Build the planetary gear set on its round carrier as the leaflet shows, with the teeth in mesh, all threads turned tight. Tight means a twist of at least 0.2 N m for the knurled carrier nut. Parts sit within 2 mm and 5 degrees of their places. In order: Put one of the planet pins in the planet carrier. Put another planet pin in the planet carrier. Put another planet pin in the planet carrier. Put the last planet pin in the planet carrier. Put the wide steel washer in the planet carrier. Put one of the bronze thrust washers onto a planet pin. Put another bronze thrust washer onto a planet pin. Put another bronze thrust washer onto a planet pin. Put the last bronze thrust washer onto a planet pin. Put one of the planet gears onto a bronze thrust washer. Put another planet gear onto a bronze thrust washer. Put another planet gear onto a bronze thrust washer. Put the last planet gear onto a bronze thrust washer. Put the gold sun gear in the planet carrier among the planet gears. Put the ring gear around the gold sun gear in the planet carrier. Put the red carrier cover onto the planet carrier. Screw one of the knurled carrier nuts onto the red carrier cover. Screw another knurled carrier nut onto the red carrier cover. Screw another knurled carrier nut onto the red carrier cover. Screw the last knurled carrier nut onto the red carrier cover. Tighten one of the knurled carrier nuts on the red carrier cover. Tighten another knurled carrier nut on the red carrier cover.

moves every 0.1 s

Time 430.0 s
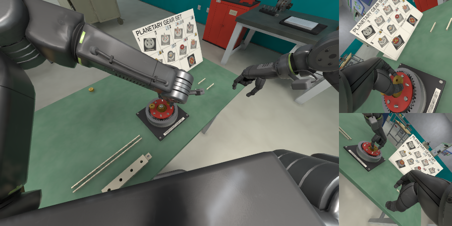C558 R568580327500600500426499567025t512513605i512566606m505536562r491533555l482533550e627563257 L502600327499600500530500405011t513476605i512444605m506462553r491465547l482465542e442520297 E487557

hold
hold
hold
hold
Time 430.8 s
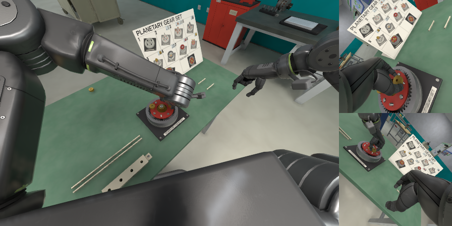C558 R568580326500600500426499567025t512513605i512566606m505536562r491533555l482533550e628563256 L503602327500600500531500405011t513476605i512444605m506462553r491465547l482465542e443524298 E487557

L500505499e496516506
L499506499
L500506498
L500504499
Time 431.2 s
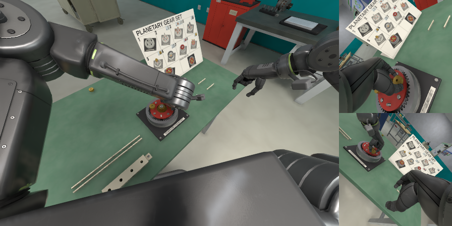C558 R568581326500600500426499567025t512513605i512566606m505536562r491533555l482533550e628563256 L504604327500600500531500405011t513476605i512444605m506462553r491465547l482465542e442528300 E487557

hold
L499500499
hold
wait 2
L499500500500504500500e500495498
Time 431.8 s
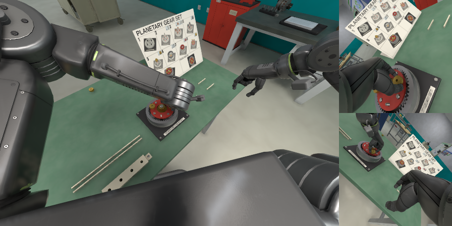C558 R568581327500600500426499567025t512513605i512566606m505536562r491533555l482533550e628563256 L504605327500600500530500405011t513476605i512444605m506462553r491465547l482465542e442528300 E487557

L499500500500520500500e491487494
L499500500500539500500
L499499499500553500500
L499500499500558500500
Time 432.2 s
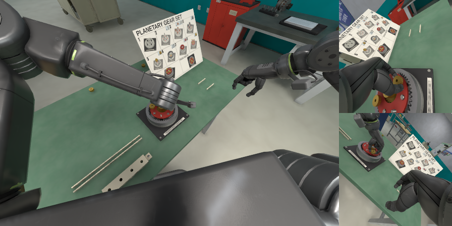C558 R568580327499600500426499567025t512513605i512566606m505536562r491533555l482533550e628563257 L504605327500600500485500401011t513477605i512444605m506462553r491465547l482465542e435525298 E487557

L499500499500560500500
L499500499500559499500
L500500498500555499500
L500500498500550499500e490494494
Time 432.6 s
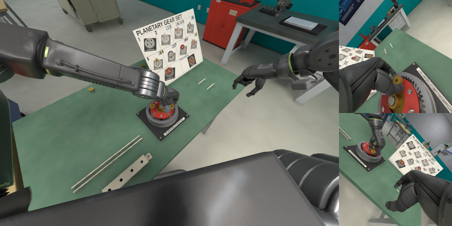C558 R568581327499600500426499567025t512513605i512566606m505536562r491533555l482533550e628563256 L504605326498600499425498434011t513476605i512444605m506462553r491465547l482465542e423525294 E487557

L500499499500546499500e487513500
L500499500500545498500
L500499499500545498500
L500500499500549498500
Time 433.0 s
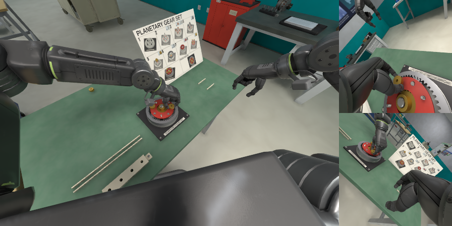C558 R568580327500600500426499567025t512513605i512566606m505536562r491533555l482533550e628563256 L504605327498600500402499482011t513477605i512445605m506462553r491465547l482465542e418535295 E487557

L500500498500554499500e505554512
L500500498499558499500
L500499498499560499500t499484495r500499500
L500499498499546498500e530520512
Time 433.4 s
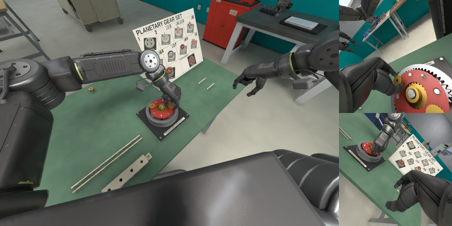C558 R568580326500600500426499567025t512513605i512566606m505536562r491533555l482533550e628563256 L504604327499600501412499548011t514477605i513445605m506462553r491464547l482465542e422551300 E487557

L500499497499526499500t499486496i502513497
L500500498500496500500t499493499i501506499
L500500498500469500500t501500500i500499500r500501500
L499500499500450500500t501500500i500498500e471479488
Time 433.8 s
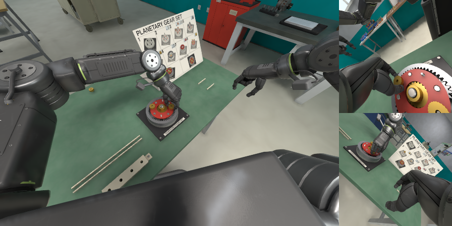C558 R568581326499600500426499567025t512513605i512566606m505536562r491533555l482533550e628563256 L504605327499600500408499540013t513479605i513444605m506462553r491464547l482465542e423552300 E487557

L499500499500443499500t501501500i500498500
L499499499500445499500t501501500i500498500
L500498498500450498500t500502500i500498500e501442488
L500498498501454499500
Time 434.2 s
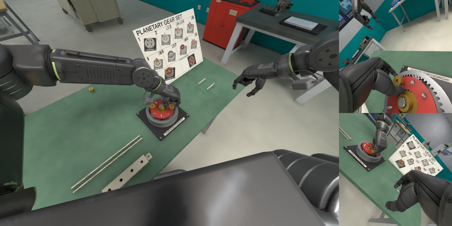C558 R568580326500600500426500567025t512513605i512566606m505536562r491533555l482533550e628563256 L504605327499600500403499476017t513481605i513441605m506462553r492465547l482465542e417537296 E487557

L499499498500458499500i500500499e528439490
L499499497499460500500i500501500e514476496
L499499498499459499500i500501500m500501504r500501502l500500502e499508503
L499499501501453499500i500499500m500500505r500501505l500501503
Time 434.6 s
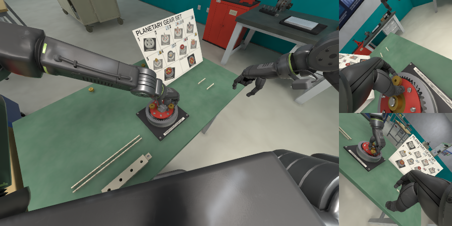C558 R568580327499600500426499567025t512513605i512566606m505536562r491533555l482533550e628563257 L503605326499600498427498432017t513481605i513441605m506463555r492465548l482465543e422525294 E487557

L499498502502446499500i500499500m500500505l501502503
L500498501502442500500m500501504l501502503e528508513
L501498499501441500500t499495499i500502500m500501505r500500504l500501505e542497511
L500499499501441500500t499493499i500504500r500500504e552489508
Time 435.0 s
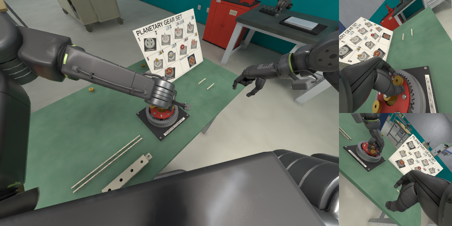C558 R568580326500600500426500567025t512513605i512566606m505536562r491533555l482533550e628563256 L504605327501600499487499401014t513479605i513441605m506464561r492466554l482467548e429528298 E487557

L499499499501444501500l500500503
L498499498501460501500t500499500i500504500
Lt501497500i500501500
L499500499500493501500t503491498i501507498m500500499r500500499l500500499
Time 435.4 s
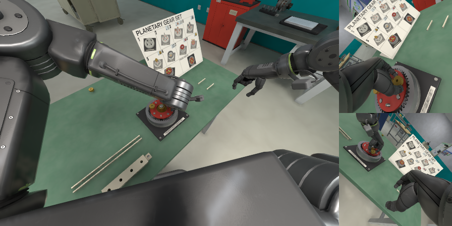C558 R568581327500600500426500567025t512513605i512566606m505536562r491533555l482533550e628563256 L503605327501600500530500404013t511478605i513443605m506463562r492466556l482467550e442527299 E487557

Lt503485496i502512496m500500497r500500497l500500498
Lt503484495i502514496l501500498
L500499499500503500500t503484495i502514496m500500497l501500498
L500499499500520500500m500500497r500500498l501499498e490490495
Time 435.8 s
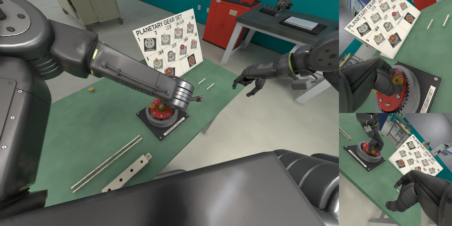C558 R568580327500600500426499567025t512513605i512566606m505536562r491533555l482533550e628563256 L504605327500600500528500404010t511477604i513444605m506463559r492466553l483467548e443527300 E487557

L499499499500539500500r500500498
L499499499500553500500m500500497r500500498l500500498
L500499499500558500500
L500499499500559499500m500500498r500500498l500500498
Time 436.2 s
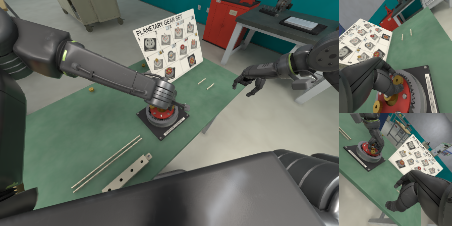C558 R568580327500600500426499567025t512513605i512566606m505536562r491533555l482533550e628563256 L504605327499600500467499406010t513477604i513444605m506463555r492466551l482467546e432525297 E487557

L500499498500559499500m500500498r500500498
L500499498499554499500
L500499498500548499500t501485496m500499498r500499498l500499499e493490493
L501499499500544499500e486513500
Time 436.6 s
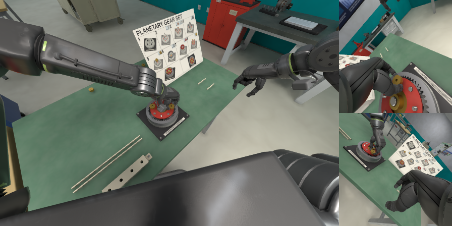C558 R568581326499600500426499567025t512513605i512566606m505536562r491533555l482533550e628563256 L504605326499600499417498444010t512476604i513444605m506463553r492466549l482466544e423523293 E487557

L501498499501544498500e474550507
L500499499500546499500
L499499499500551499500
L499499498500555499500r500499499l500499499
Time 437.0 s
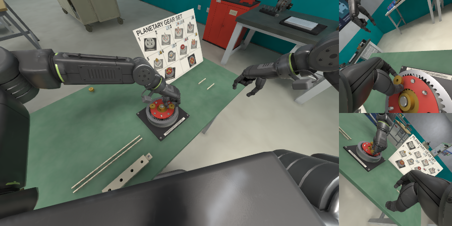C558 R568580326500600500426500567025t512513605i512566606m505536562r491533555l482533550e628563256 L504605327499600500400499498011t513477605i513445605m506462553r492465548l482465544e417541296 E488557

L500499497499559499500
Re500500501 L500499497499559499500e534527515
L500499497499546499500
Lt500485496i502512497
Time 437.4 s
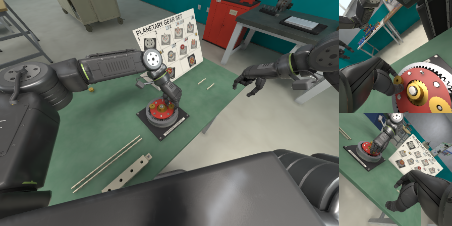C558 R568581326500600500426500567025t512513605i512566606m505536562r491533555l482533550e628563256 L504605326501600500418501557011t513477605i513445605m506462553r492464547l482465543e424553300 E487557

L499499497500496500500t500493499i501505499
L499500498501469501500t500499500i500499500e479486492
L499500498501451501500t500501500
L499499499500443501500t501501500i499498500
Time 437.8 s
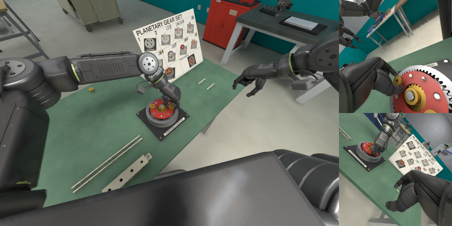C558 R568580326500600500426499567025t512513605i512566606m505536562r491533555l482533550e628563256 L504605327499600500403499524014t512480605i513443605m506462553r492464547l482465543e420550299 E487557

L499499499500444500500t502502500i500498500e486453487
L500499499500449499500i500498500
L499499498501454499500
L499499497500457499500t500501500m500500501r500501501l500501501e521448491
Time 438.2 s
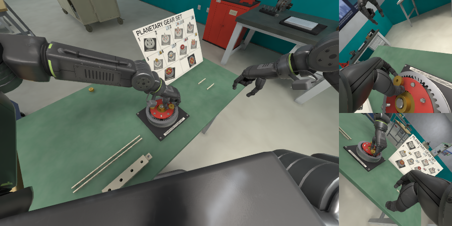C558 R568581326500600500426500567025t512513605i512566606m505536562r491533555l482533550e628563256 L504605327499600500407499463017t514481605i513441605m506462553r492464547l482465543e419531295 E487557

L499499497500459500500e511479497
L499499498500458499500m500501504r500502502l500500502
L499498500501452499500t499500499m500500505r500501505l500500503
L499498501502446499500m500500505l500501502
